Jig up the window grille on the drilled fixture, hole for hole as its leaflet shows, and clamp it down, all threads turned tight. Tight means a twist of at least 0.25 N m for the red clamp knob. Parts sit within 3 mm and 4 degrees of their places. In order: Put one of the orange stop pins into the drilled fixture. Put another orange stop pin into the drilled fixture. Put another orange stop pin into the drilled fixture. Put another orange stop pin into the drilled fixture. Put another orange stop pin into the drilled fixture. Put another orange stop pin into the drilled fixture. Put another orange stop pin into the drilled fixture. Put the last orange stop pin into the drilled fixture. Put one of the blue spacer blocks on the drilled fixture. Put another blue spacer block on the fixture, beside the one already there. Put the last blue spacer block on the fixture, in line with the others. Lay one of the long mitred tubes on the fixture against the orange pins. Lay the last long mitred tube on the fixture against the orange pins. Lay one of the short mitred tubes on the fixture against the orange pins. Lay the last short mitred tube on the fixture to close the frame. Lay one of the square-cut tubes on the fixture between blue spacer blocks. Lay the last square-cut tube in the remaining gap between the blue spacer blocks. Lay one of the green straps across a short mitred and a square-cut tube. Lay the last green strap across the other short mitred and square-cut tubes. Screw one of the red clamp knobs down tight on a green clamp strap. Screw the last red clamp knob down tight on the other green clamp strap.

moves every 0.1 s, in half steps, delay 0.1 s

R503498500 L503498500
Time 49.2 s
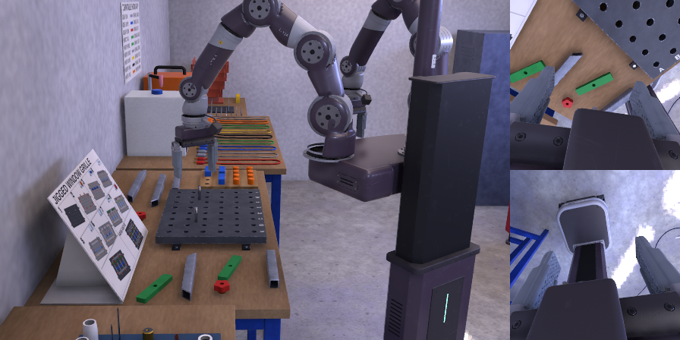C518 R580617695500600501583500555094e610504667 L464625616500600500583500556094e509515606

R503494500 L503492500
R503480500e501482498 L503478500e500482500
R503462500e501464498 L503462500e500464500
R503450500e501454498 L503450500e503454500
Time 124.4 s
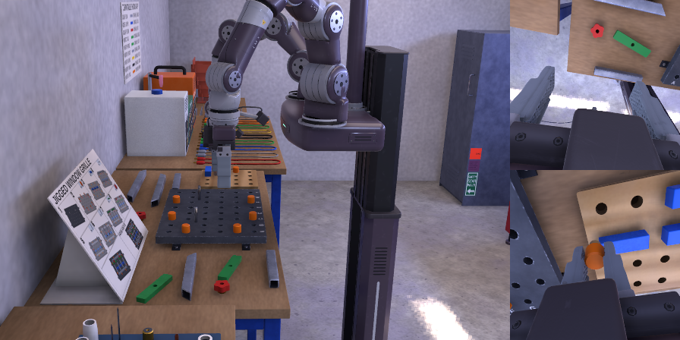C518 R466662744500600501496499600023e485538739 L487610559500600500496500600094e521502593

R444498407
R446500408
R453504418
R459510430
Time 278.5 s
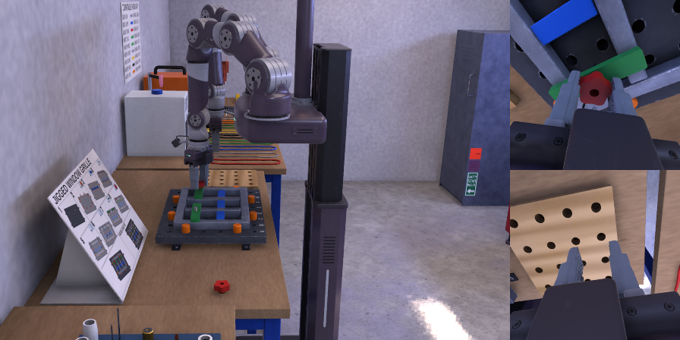C518 R466654790500600501496499600035e468527789 L458663701500600500442500419036e465536695

hold
hold
hold
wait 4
L502498497500500500511
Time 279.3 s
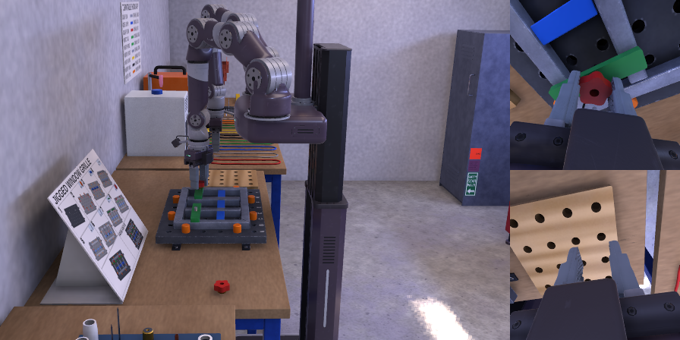C518 R466654790500600501496499600035e468527789 L458663701500600500442500419036e465536695

hold
hold
L502500497500470500500
L504498498500428500500
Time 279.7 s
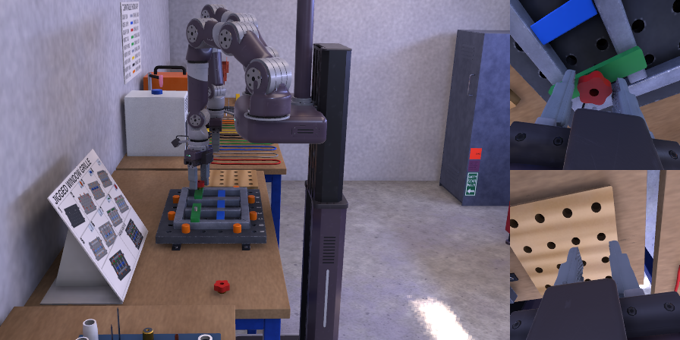C518 R466654790500600501496499600035e468527789 L458662701500600500444500417047e465536695

L504496498502400501500
L502496497502392501500
L502498497500392500500
L502500497500392500500
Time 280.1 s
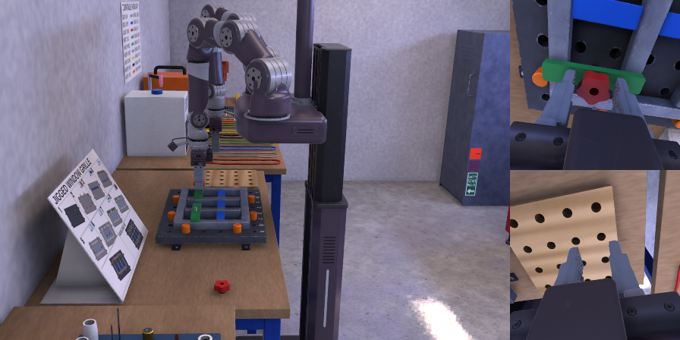C518 R466654790500600501496499600035e468527789 L458662701499600500513501401047e466536694

L502500497500394500500
L503498500500394500500
L504498498500392500500
L502500497500394500500
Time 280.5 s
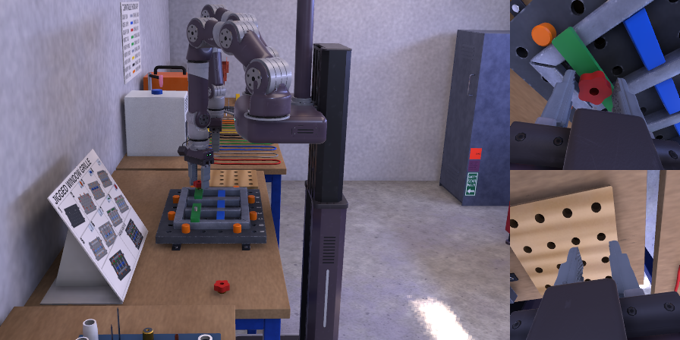C518 R466654790500600501496499600035e468527789 L458662701499600500581500441047e465536694

L502500497500394500500
L502500497500394500500
L502498497502392501500
L501498498502392501500
